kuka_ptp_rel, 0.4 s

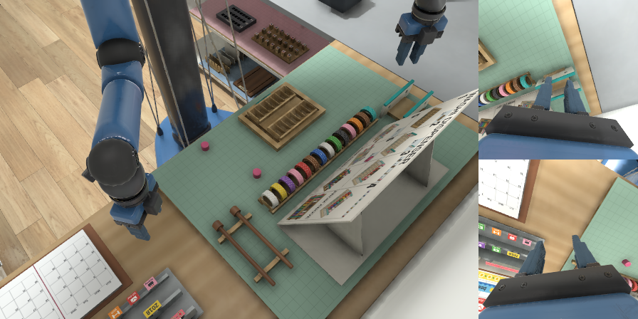R joints 32 17 90 0 -107 -65, 467 -454 127, -1 0 -100, -55 83 0, 54. L joints 9 25 83 0 -108 -44, 571 297 157, -1 0 -100, 56 83 0, 26. Torso joints 769. Base. Camera 856 -507 832, -44 34 -83, 67 74 -5

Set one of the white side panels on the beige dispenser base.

R: PTP_REL {A1 -5.76, A2 -3.62, A3 4.26, A4 0.18, A5 -0.38, A6 -9.61}
L: PTP_REL {A1 -1.09, A2 0.34, A3 -4.73, A4 -0.10, A5 4.70, A6 -15.43}
